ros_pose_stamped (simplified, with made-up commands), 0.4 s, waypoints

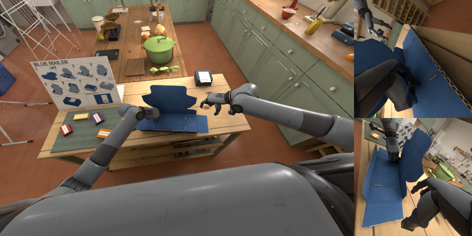R 479 -247 896, 4 6 -100, 73 68 7, 49, tips 17 2 123, 27 90 125, 6 44 75, -13 40 67. L 529 74 799, 43 -1 -91, 2 100 0, 0, tips 15 -32 107, 24 -46 107, 6 -47 67, -14 -43 56. Head -8 59. Camera 113 -9 1448, 52 -7 -85, -14 -99 0
right_pose: {position: {x: 0.4792, y: -0.2468, z: 0.8956}, orientation: {x: 0.396, y: 0.917, z: 0.035, w: 0.005}}
right_gripper: {position: 0.0486}
right_thumb: {thumb_x: 0.0169, thumb_y: 0.0018, thumb_z: 0.1235}
right_index: {index_x: 0.0275, index_y: 0.0900, index_z: 0.1253}
right_middle: {middle_x: 0.0056, middle_y: 0.0437, middle_z: 0.0746}
right_ring: {ring_x: -0.0131, ring_y: 0.0400, ring_z: 0.0666}
left_pose: {position: {x: 0.5289, y: 0.0739, z: 0.7991}, orientation: {x: 0.009, y: 0.976, z: -0.004, w: 0.218}}
left_gripper: {position: 0.0000}
left_thumb: {thumb_x: 0.0150, thumb_y: -0.0324, thumb_z: 0.1067}
left_index: {index_x: 0.0239, index_y: -0.0462, index_z: 0.1069}
left_middle: {middle_x: 0.0056, middle_y: -0.0474, middle_z: 0.0665}
left_ring: {ring_x: -0.0136, ring_y: -0.0430, ring_z: 0.0563}
head: {pan: -0.140, tilt: 1.027}

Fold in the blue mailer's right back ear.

right_pose: {position: {x: 0.5352, y: -0.2492, z: 0.8467}, orientation: {x: 0.320, y: 0.943, z: 0.050, w: -0.070}}
right_gripper: {position: 0.0489}
right_thumb: {thumb_x: 0.0164, thumb_y: 0.0023, thumb_z: 0.1230}
right_index: {index_x: 0.0272, index_y: 0.0902, index_z: 0.1252}
right_middle: {middle_x: 0.0056, middle_y: 0.0437, middle_z: 0.0740}
right_ring: {ring_x: -0.0133, ring_y: 0.0405, ring_z: 0.0664}
left_pose: {position: {x: 0.5289, y: 0.0742, z: 0.7861}, orientation: {x: 0.013, y: 0.978, z: -0.003, w: 0.209}}
left_thumb: {thumb_x: 0.0211, thumb_y: -0.0579, thumb_z: 0.0930}
left_index: {index_x: 0.0229, index_y: -0.0276, index_z: 0.0899}
left_middle: {middle_x: 0.0056, middle_y: -0.0463, middle_z: 0.0660}
left_ring: {ring_x: -0.0134, ring_y: -0.0431, ring_z: 0.0563}
